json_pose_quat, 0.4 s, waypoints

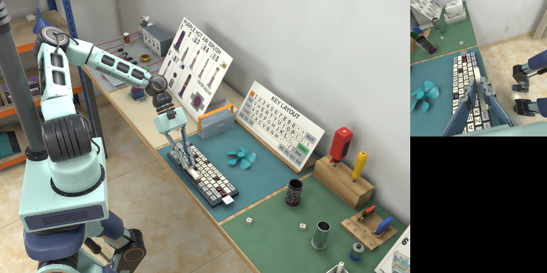R 367 137 855, 25 -64 -72, -93 -36 0, 14. Base. Camera 198 -864 1838, 17 74 -65, 97 -22 0
{"arm": {"position": [0.367, 0.137, 0.855], "rotation": [0.211, 0.765, -0.526, 0.306], "gripper": 0.014}, "base": [0.000, 0.000, 0.000]}

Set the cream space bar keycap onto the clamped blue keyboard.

{"arm": {"position": [0.368, 0.137, 0.850], "rotation": [0.209, 0.766, -0.526, 0.305], "gripper": 0.008}}
